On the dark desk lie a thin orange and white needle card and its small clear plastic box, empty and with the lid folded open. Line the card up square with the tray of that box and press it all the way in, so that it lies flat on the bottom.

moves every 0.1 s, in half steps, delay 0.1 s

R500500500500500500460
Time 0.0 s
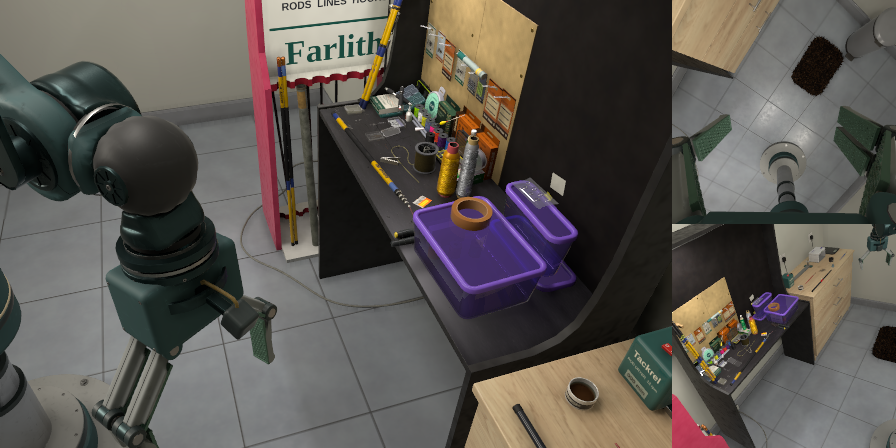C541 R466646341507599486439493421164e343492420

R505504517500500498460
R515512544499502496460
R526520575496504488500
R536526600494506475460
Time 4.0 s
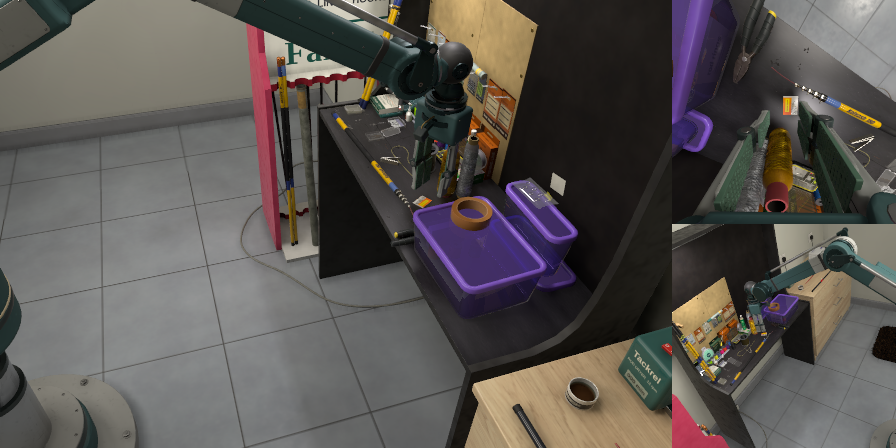C541 R559706529499600500426500567050e422563486

hold
hold
hold
R500500500
R496506501500500500481
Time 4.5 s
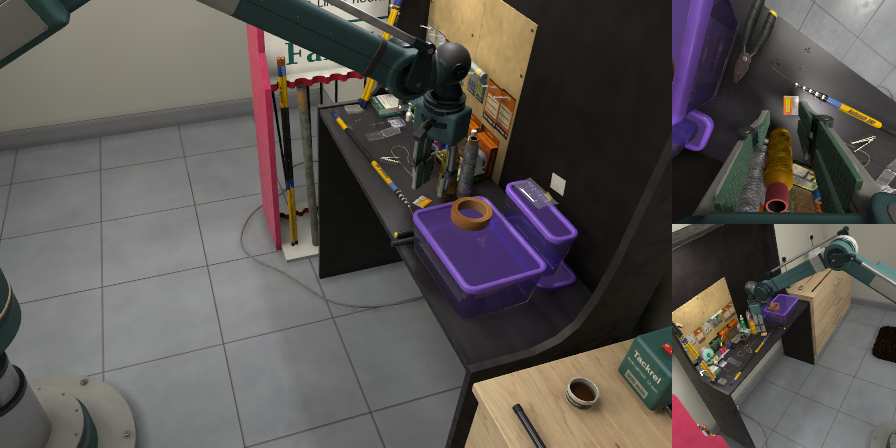C541 R559706529500600500426500567050e422562486

R490516504
R488524504
R488530504500498500500
R490530502
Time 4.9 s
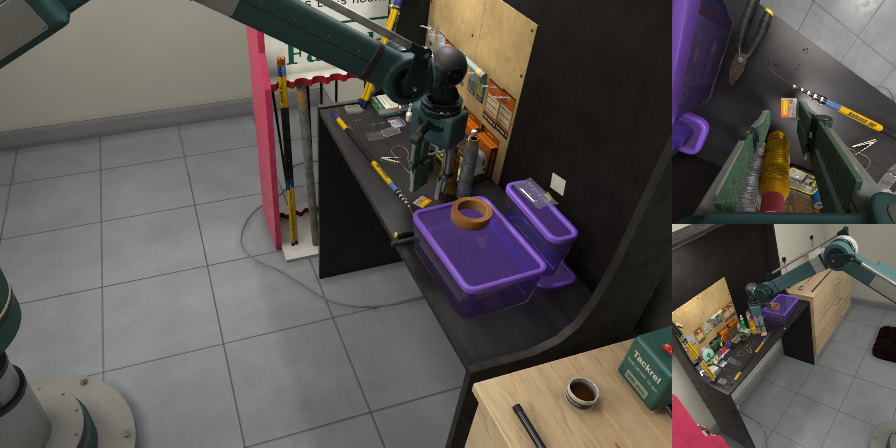C541 R558709529501600500426500567041e422562487

R496524501
R500520500
R500516500
R500512500
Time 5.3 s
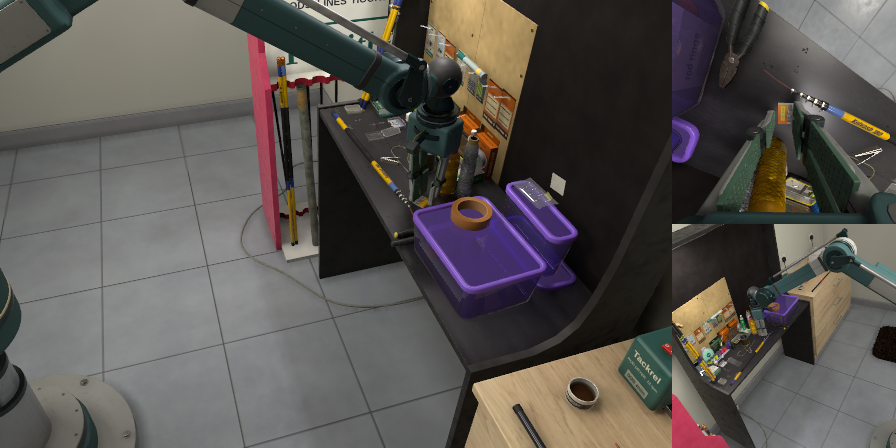C541 R556715529501600500426500567031e422565487

R500510500
R500508500
hold
hold
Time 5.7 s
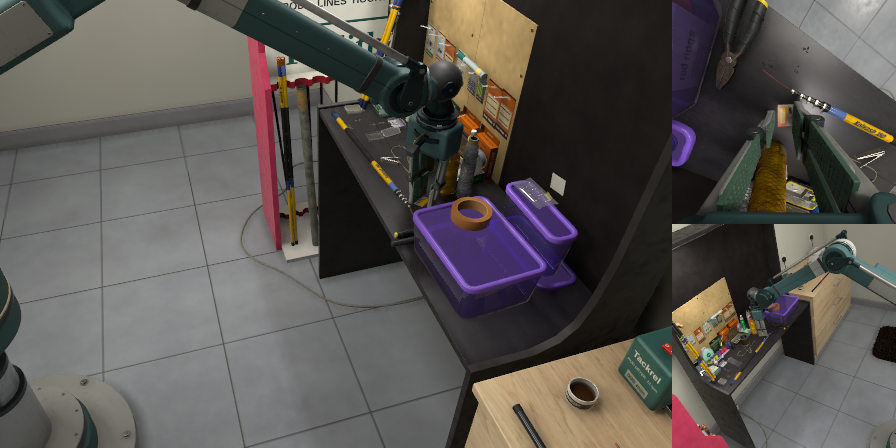C541 R556716529500600501426500567031e423566487

R500508500498500500494
hold
hold
hold
hold
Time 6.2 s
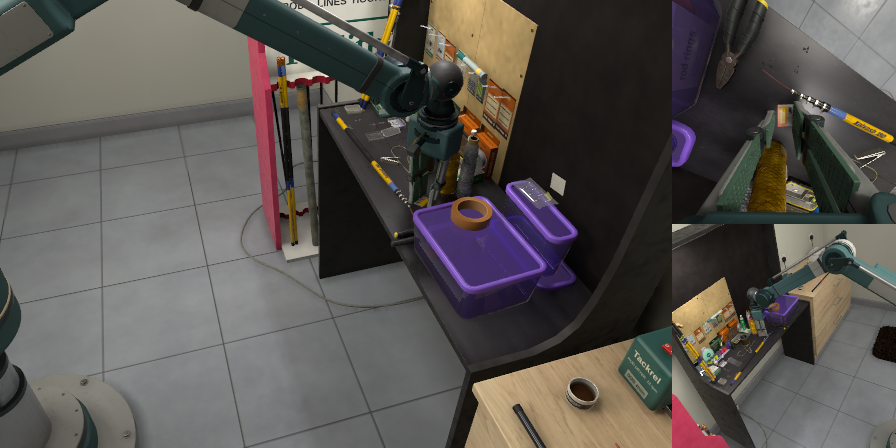C541 R556716529500600500426500567031e423566487

R502506500500500498497
hold
hold
R502508500
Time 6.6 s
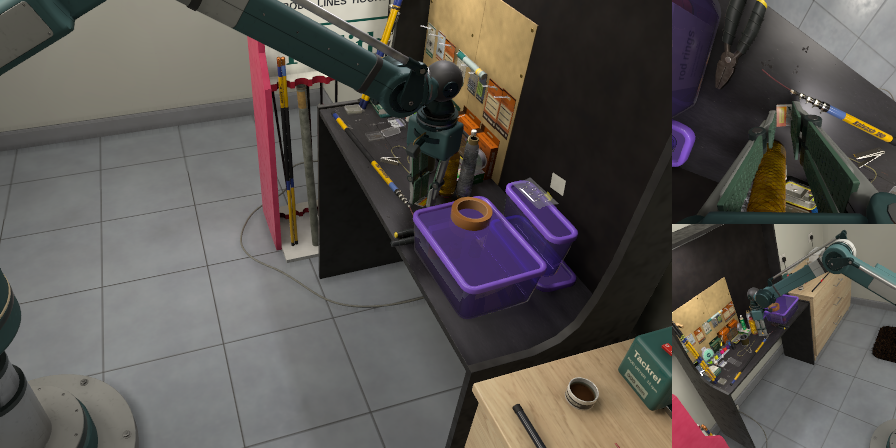C541 R556716529500600500426499567025e423566487

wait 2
R502502500
R502496500
R500486500
R500478500
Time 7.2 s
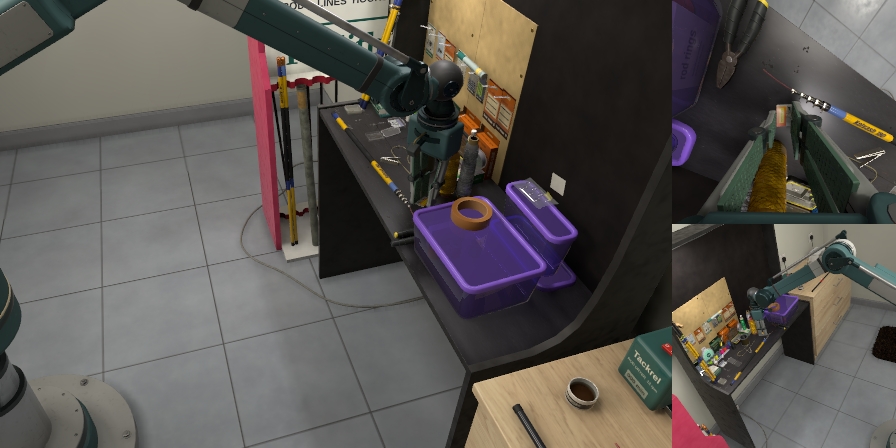C541 R556716529500600500426500567025e423566487

R500478500
R500480500
hold
R500496500
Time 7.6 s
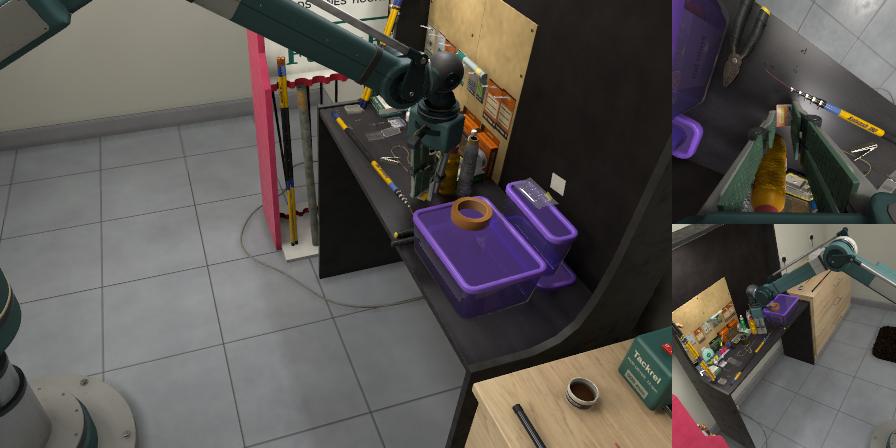C541 R556711529500600500426500567025e422563487

hold
hold
R491492509500498500500
R479484519500494500500
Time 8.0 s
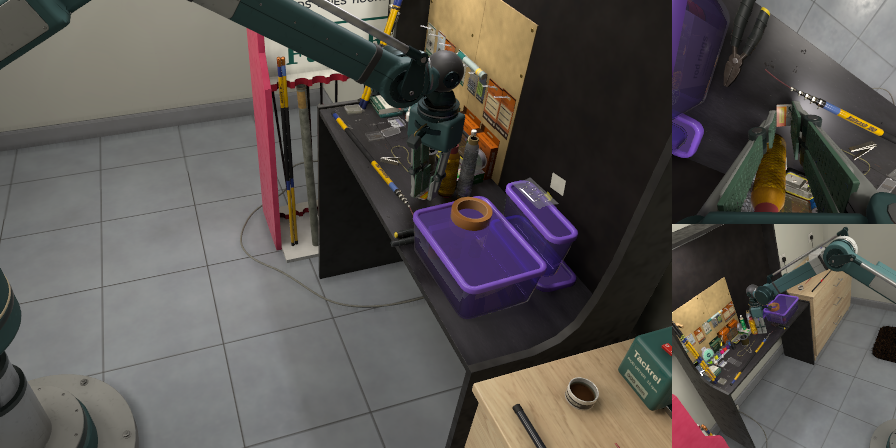C541 R556711530500600500425500567025e422563487

R472480531500486500500
R472484539500478500500
R472486543500470502500
R476488542498466502500
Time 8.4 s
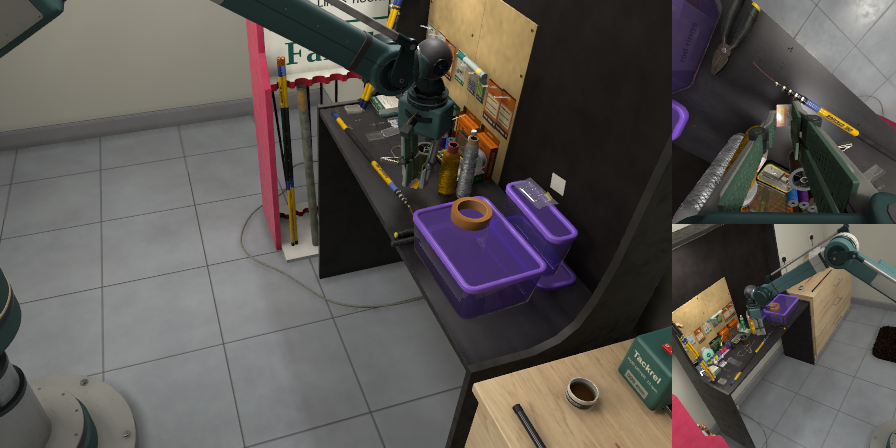C541 R550707537501600500417500556025e418558490

R480492540500464500500
R481494537500464500500
R485496531500464502500
R487498532500464502500
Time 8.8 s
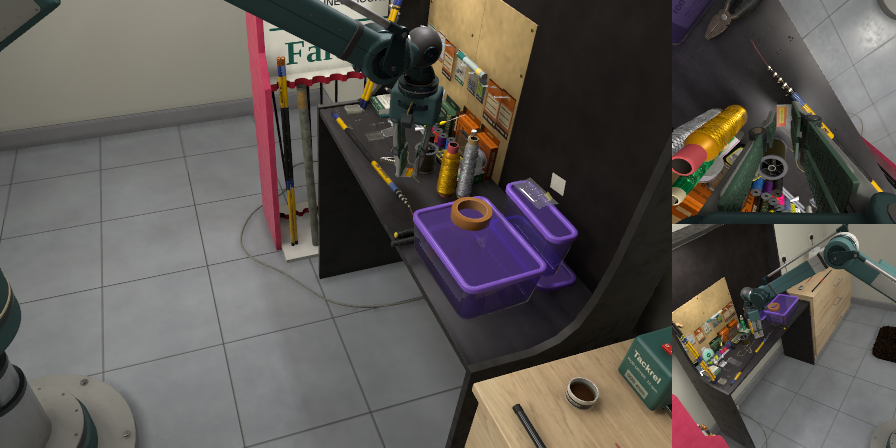C541 R546705545500600500405500531025e415556494

R488496528502464500500
R488496528502464500500
R488498526500464500500
R488500528500464500500
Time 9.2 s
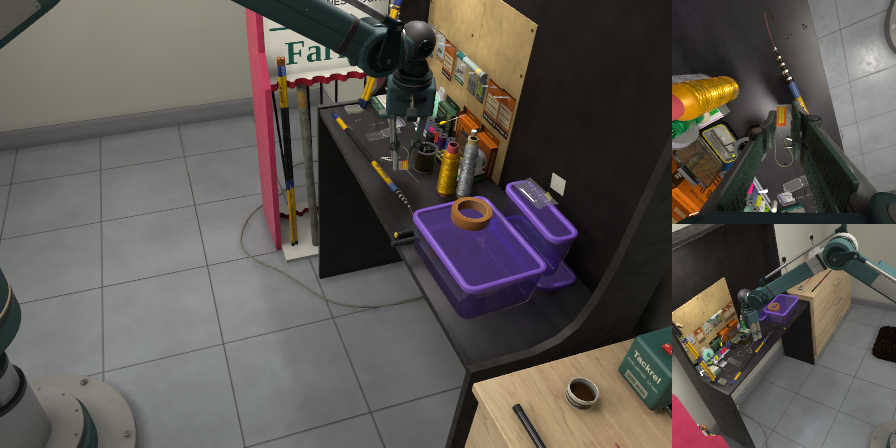C541 R543704552500600500400500504025e414555497

R488498526500464500500
R490498526500464502500
R490498526500464502500
R492500526502464500500
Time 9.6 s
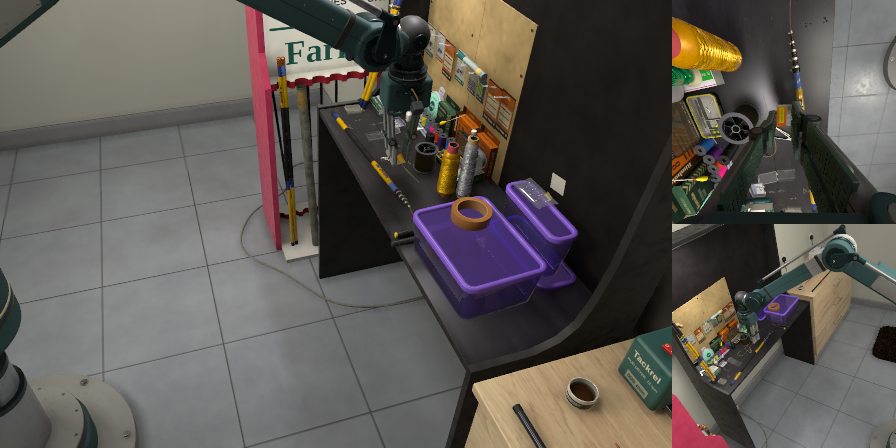C541 R541704558499600500403499476025e413555500

R492500526502462500500
R492500524500464500500
R490500526500464500500
R490500526500464500500
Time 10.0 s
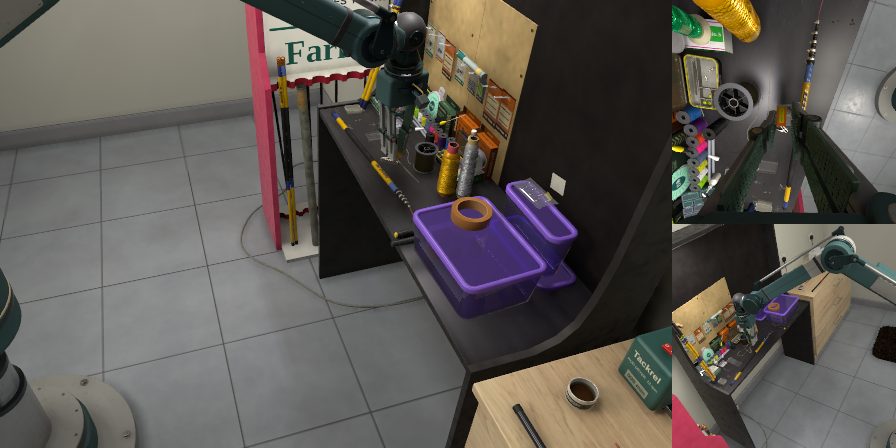C541 R539704563500600500414500449025e412556502

R492500526500464500500
R492500524502464500500
R490500524502464500500
R490502526500464500500
